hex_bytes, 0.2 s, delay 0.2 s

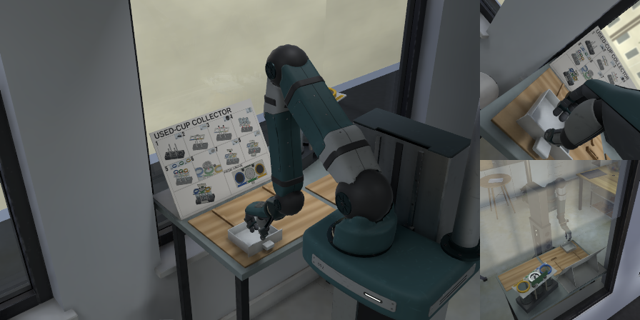R 27 994 1307, 2 98 21, -63 -14 76, 25, tips 15 27 125, 21 67 125, 4 67 126. Base. Camera 1077, -1 50 87, 100 3 0

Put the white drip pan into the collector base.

8157EE8AF80C804811BD8800800800800800800800800800800800800
